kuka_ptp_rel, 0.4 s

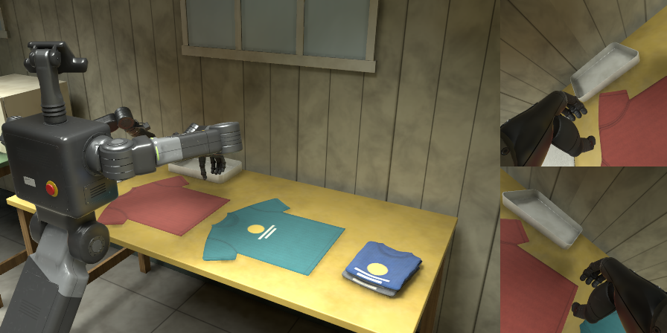R joints 92 33 -106 95 -128 61 -103, 559 -119 141, -1 0 -100, 100 0 -1, 44, tips 15 17 124, 21 77 125, 4 77 125, -12 77 122, -28 79 109. L joints 55 37 -50 93 38 -78 41, 576 213 150, -1 0 -100, -100 0 1, 44, tips 15 -17 124, 21 -77 125, 4 -77 125, -12 -77 122, -28 -79 109. Torso joints 337. Base. Camera -828 -1163 905, 78 48 -39, 52 -86 -2

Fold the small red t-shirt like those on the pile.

R: PTP_REL {A1 -4.49, A2 -1.60, A3 -1.13, A4 -7.57, A5 -2.24, A6 -5.82, A7 -1.92}
R: GRIP(44.2)
L: PTP_REL {A1 0.56, A2 -8.99, A3 -2.74, A4 -13.51, A5 -4.69, A6 6.70, A7 -1.21}
L: GRIP(44.4)
